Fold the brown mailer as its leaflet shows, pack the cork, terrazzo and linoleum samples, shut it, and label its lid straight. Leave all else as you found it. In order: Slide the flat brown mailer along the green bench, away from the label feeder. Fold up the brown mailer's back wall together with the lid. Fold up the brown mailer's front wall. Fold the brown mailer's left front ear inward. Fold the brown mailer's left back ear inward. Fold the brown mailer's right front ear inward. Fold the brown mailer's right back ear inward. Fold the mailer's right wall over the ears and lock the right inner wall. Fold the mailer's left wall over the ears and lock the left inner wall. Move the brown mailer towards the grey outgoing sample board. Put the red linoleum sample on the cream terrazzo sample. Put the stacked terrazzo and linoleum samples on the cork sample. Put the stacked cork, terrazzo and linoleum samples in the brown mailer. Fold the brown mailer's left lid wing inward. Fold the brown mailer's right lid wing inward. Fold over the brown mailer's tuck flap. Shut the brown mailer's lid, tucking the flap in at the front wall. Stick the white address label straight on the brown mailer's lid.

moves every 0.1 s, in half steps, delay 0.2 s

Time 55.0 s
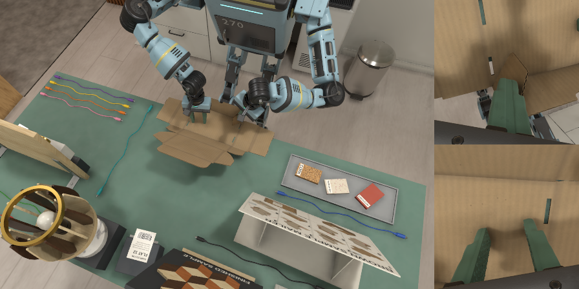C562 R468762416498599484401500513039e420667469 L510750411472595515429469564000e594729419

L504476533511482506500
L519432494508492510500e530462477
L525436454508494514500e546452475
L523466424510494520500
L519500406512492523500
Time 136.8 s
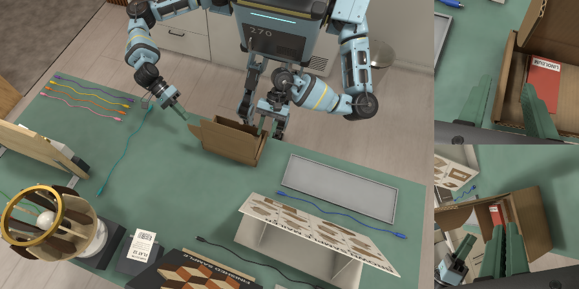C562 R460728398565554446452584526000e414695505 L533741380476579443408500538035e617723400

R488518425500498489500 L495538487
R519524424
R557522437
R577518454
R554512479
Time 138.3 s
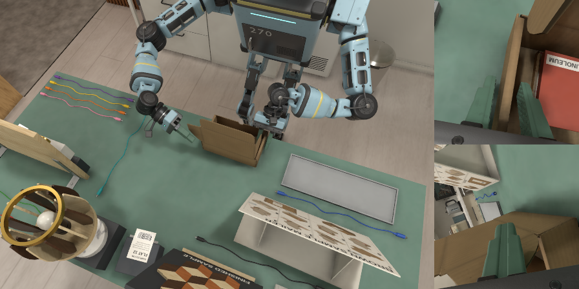C562 R466733377574542448465591524000e424704483 L532754377476579444408500539026e619726402

hold
L500500500500500500474
hold
hold
hold
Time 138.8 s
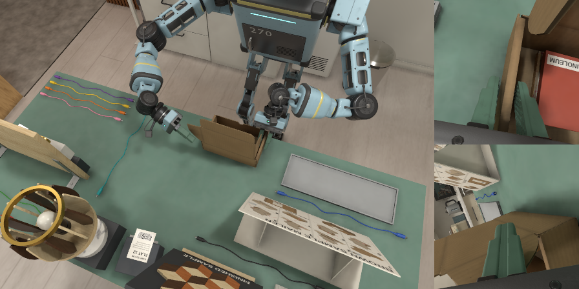C562 R466733377574542448465591524000e424704483 L532754376476579444408500539012e619726402

hold
Re504516500
Re509530501
R502502499e512534502
Re513534501
Re515534500
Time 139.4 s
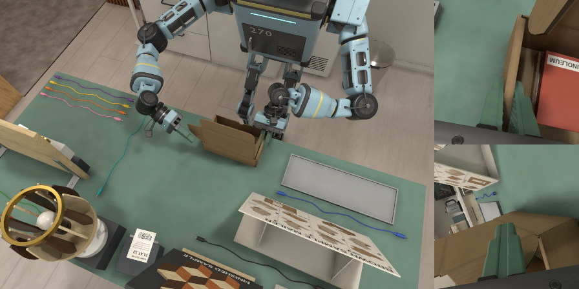C562 R466733377574542448465591524000e425707483 L532754376476579444408500539009e619726402

Re516534498
Re516534498
Re518534497
Re522534496
Re525534492
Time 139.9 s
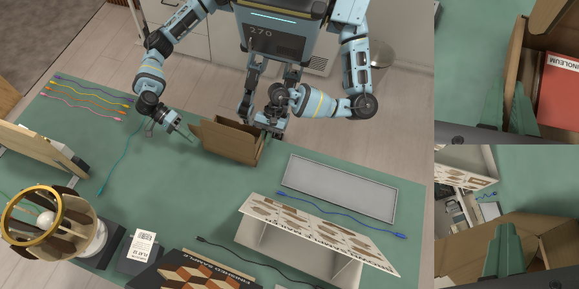C562 R466733377574542448465591524000e429716483 L532754376476579444408500539009e619726402

Re524534495
R502502506500508500500e515534511
R504500511500518500500e500528532
R504498516501524502500
R505500517501524502500
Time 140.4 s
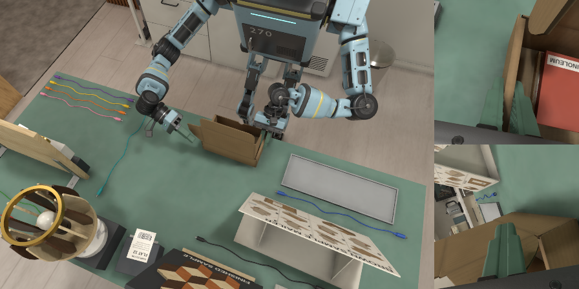C562 R467734377573542447466591525000e434726482 L532754376476579444408500539009e619726402

R502500516500524500500
R504500516500526500500
R505500513500528500500
R504500511500530500500
R504502511503530501500
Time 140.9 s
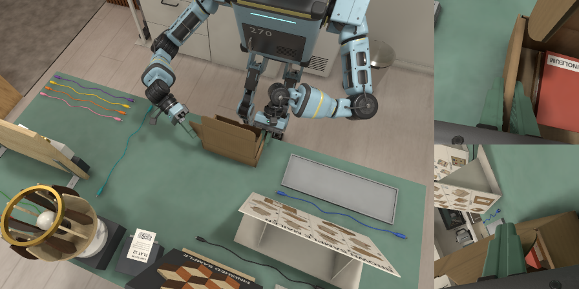C562 R467733382558543431472590533000e431729495 L532754376476579444408500539009e619726402

R506500509503530501500
R507500508500530500500
R507502508500530500500
R507502508502530499500
R509500505503530501500
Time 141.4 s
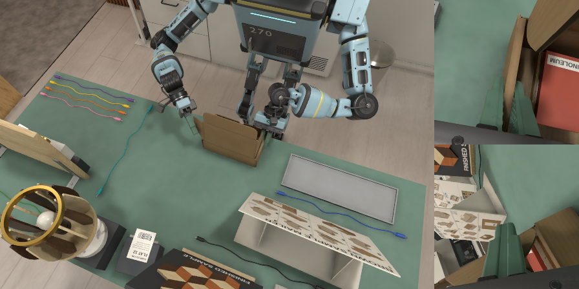C562 R468733385537544418482590540000e430731502 L532754376476579444408500539009e620726402

R509500505501530502500
R509500505500530500500
R509500505502532499500
R509500505503532501500
R510498504503530501500e540526476
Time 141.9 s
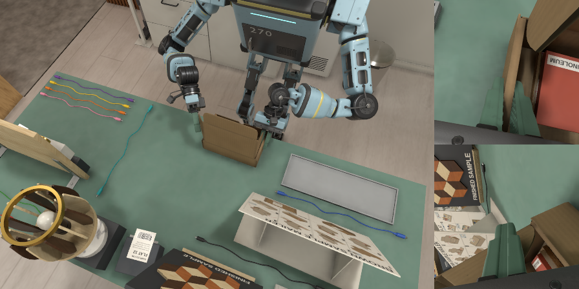C562 R470733387513544411494590544000e437740502 L532754376476579444408500539009e619726402

R513496506503530501500e541524473
R516496507502528499500e543522472
R517496506502524499500
R521494504504520500500
R525494503506518500500
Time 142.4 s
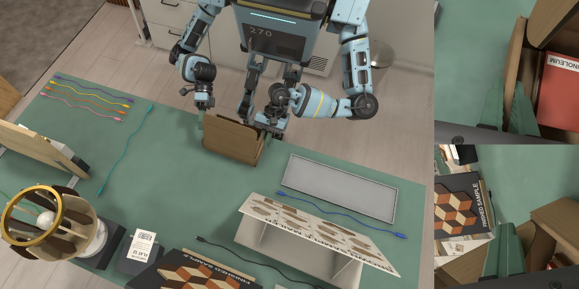C562 R473732388488546412506589545000e448747496 L532754376476579444408500539009e620726402

R529492497506514498500
R530490488506508500500
R526492479508502499500
R524496473508496499500
R520500470508492499500e507484469
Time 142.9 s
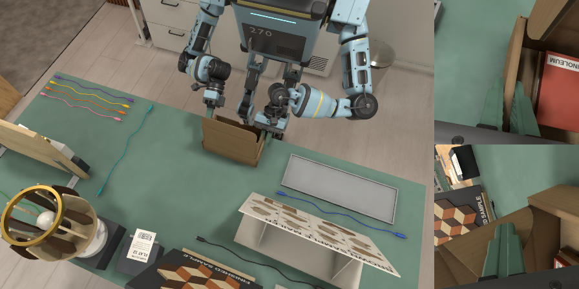C562 R479730388475549416514587547000e458749487 L532754376477579443407500538009e619726402

R517502467506492498500e503484471
R509502464506492498500
R503504464506492498500
R499506464506492500500
R497508467506492500500
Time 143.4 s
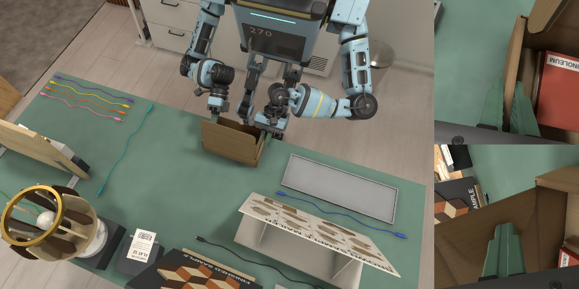C562 R483729380480554418513584552000e460745478 L532754376477579443407500538009e619726402

R498506479
hold
R501502497
R501500502
R508494531
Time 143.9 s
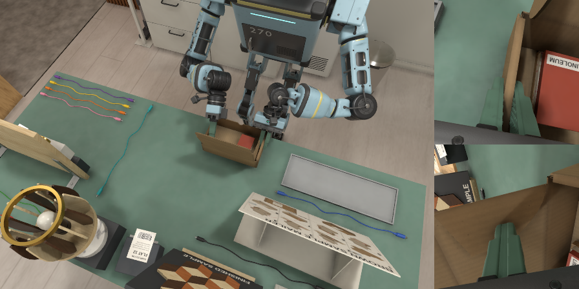C562 R483730374484557420511582556000e461743474 L532754376478579443407500537009e619726402

R515484565500498500500e487512527
R516476584e485512532
R514478585e490512528
R511486554e494508517
R504496520 L500500500
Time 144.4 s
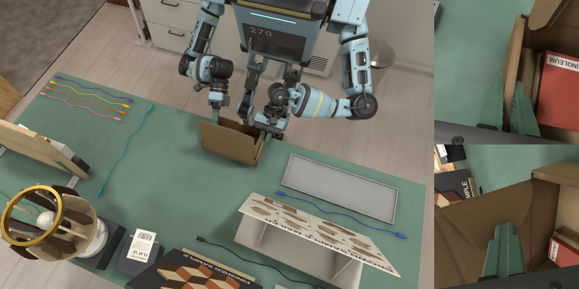C562 R486726388485557419511582556000e459745479 L532754376476579443408500539009e619726402

hold
hold
hold
hold
hold
